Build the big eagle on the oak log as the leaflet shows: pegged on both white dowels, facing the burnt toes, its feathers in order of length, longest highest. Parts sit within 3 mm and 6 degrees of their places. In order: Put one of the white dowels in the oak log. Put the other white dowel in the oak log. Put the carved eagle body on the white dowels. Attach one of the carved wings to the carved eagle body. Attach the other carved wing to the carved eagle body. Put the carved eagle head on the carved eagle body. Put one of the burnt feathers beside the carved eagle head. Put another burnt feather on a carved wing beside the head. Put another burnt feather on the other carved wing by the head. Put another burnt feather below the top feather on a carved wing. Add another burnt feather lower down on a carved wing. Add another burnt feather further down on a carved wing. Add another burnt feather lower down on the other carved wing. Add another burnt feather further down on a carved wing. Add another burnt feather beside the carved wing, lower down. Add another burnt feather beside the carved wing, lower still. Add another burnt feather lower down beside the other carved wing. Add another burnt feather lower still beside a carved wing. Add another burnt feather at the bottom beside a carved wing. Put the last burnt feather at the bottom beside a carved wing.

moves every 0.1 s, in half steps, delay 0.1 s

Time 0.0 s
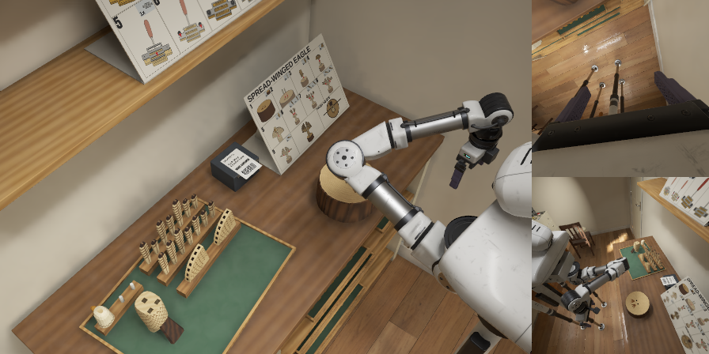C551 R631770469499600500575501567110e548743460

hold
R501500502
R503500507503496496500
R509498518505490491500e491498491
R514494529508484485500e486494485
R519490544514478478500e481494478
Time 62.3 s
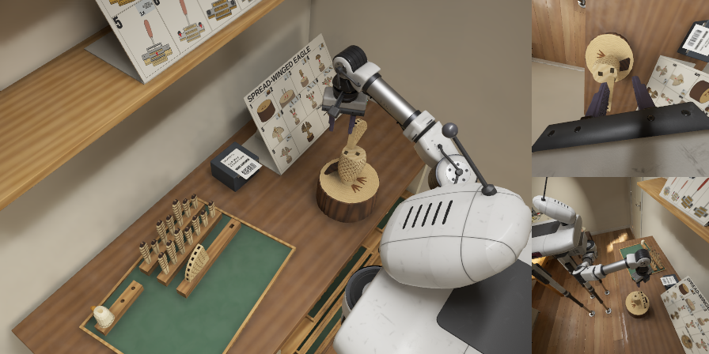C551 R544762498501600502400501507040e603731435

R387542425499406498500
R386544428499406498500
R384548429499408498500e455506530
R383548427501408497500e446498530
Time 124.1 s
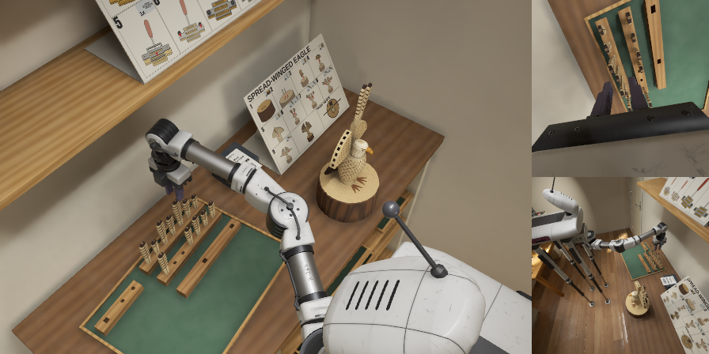C551 R433792473499600500583501444028e506747421

R496526511
R497518504
R499510503
R500504500500500500500
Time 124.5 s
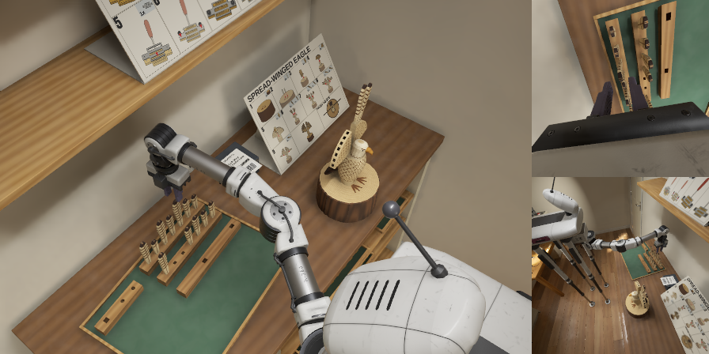C551 R432797475499600501585501447028e505750422

hold
hold
R500518500
R501538502
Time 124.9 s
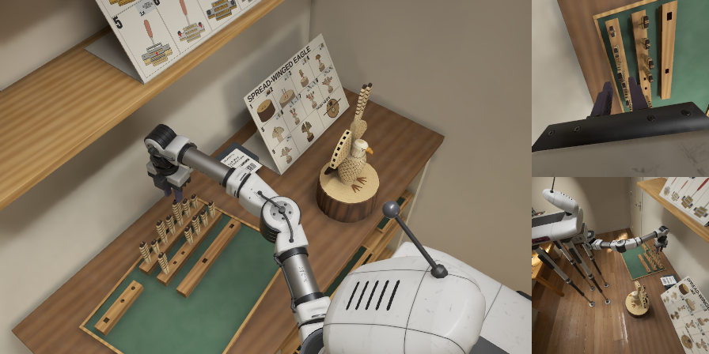C551 R432799475499600501585501447028e506750422

R501562502501498497500
R501574502
R500570500
R501558502
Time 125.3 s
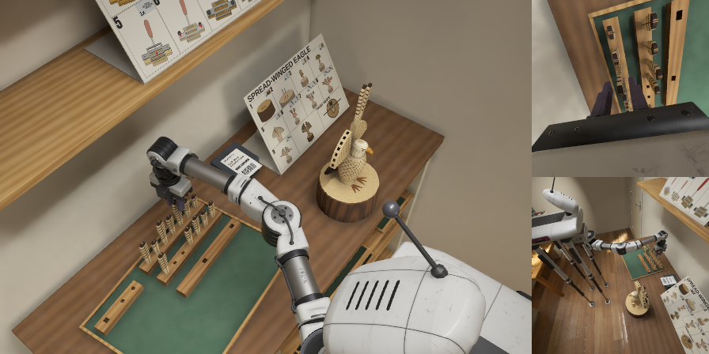C551 R432812475500600501586501448028e507757423

R500538500
R500526500
R500512500
hold
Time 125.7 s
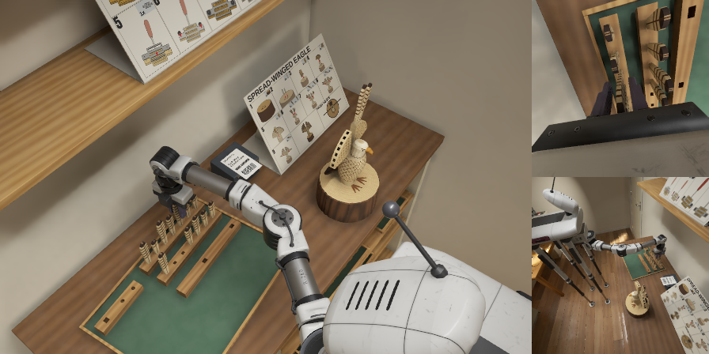C551 R432818475500600501586501448028e507760423

hold
R500500500500500500472
hold
hold
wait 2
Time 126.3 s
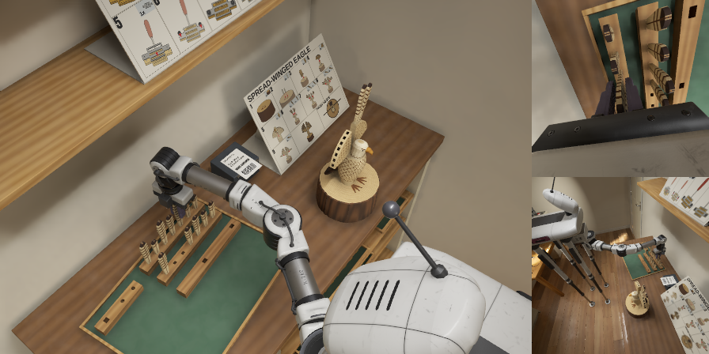C551 R432818475500600501586501448007e507760423

hold
R500498500
R500488500
R500474500
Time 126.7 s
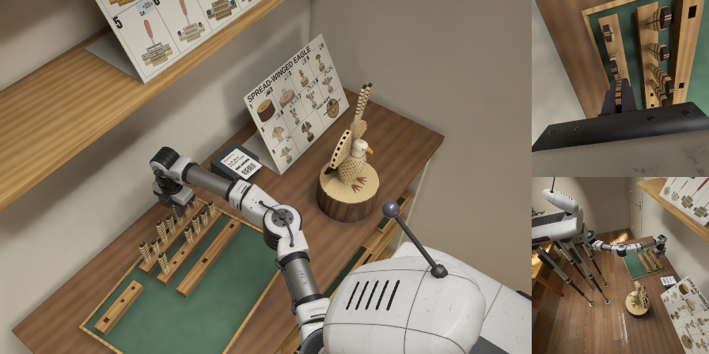C551 R432816475500600501586501448006e507759423

R502454499
R505436497
R521414497
R539398499502502499500
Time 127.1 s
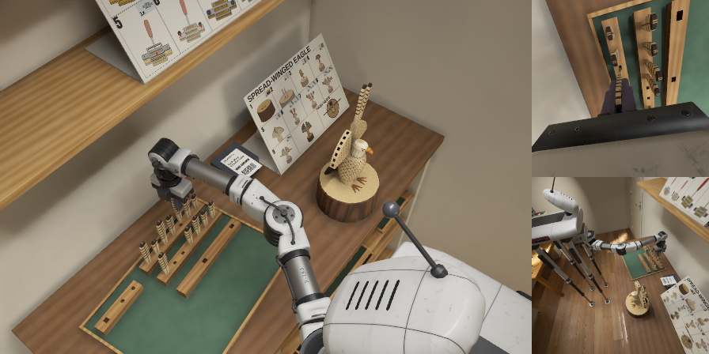C551 R434804475500600502586501448006e509753423

R565388502503502501500
R587388505504502500500
R606398514506502499500
R616410525505502497500
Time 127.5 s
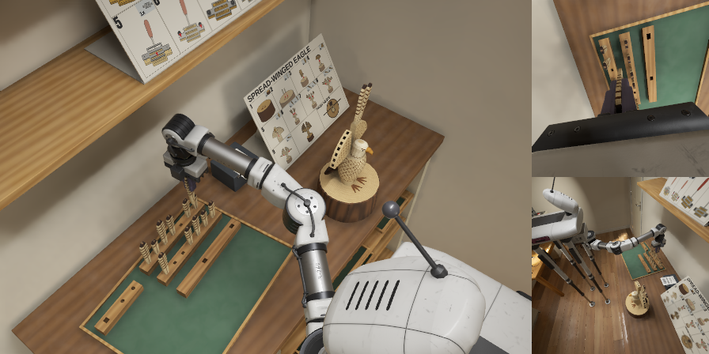C551 R451782476500600506585503447006e524741423

R624422532505502497500
R628432536507502497500
R632438535506502495500
R635440527505502496500
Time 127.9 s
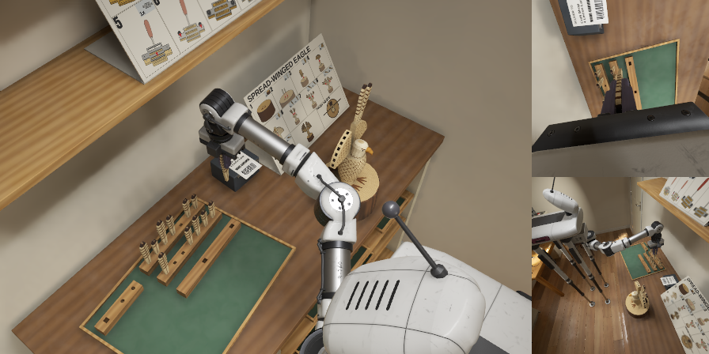C551 R477767483502599510584504446006e541733419

R635438518505502496500
R636436511502502495500
R632434508502502495500
R632432508502504495500
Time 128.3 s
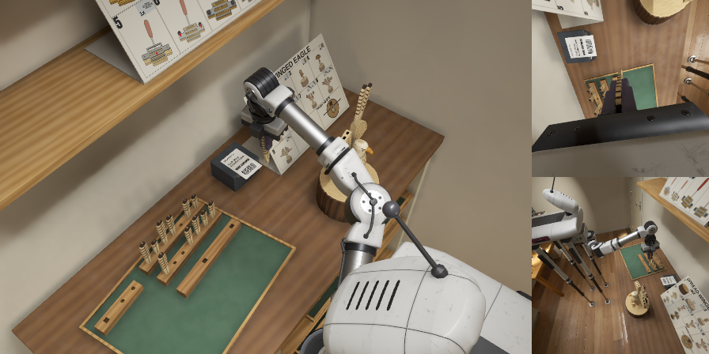C551 R505753486505599512583503445006e555727413

R632434512502504495500e539480475
R634436516503502496500e532492483
R634448520505502496500e527500487
R630460522504502494500e518500491
